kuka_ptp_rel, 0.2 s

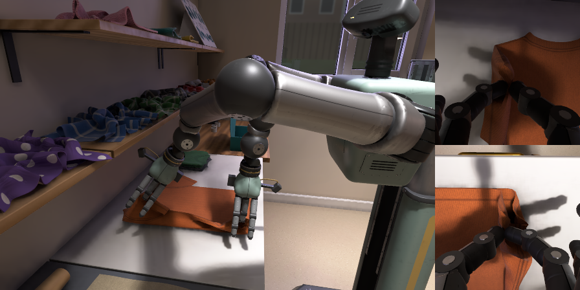R joints 108 -10 -109 103 -66 7 106, 393 117 814, 9 1 -100, -9 100 0, 0, tips 0 -12 146, 23 78 145, 0 4 146, -23 77 145. L joints 107 25 -117 95 -57 -18 -112, 689 124 859, 55 0 -83, 0 -100 0, 0, tips 0 11 146, 23 -78 145, 0 -7 148, -23 -78 145. Torso joints 624. Base. Camera 364 789 1268, 15 -93 -32, -99 -17 2

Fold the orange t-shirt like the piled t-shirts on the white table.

R: PTP_REL {A1 0.04, A2 0.34, A3 0.01, A4 0.61, A5 -0.30, A6 -0.53, A7 1.16}
L: PTP_REL {A1 -0.35, A2 -0.94, A3 0.16, A4 -0.44, A5 -0.18, A6 -0.18, A7 0.55}
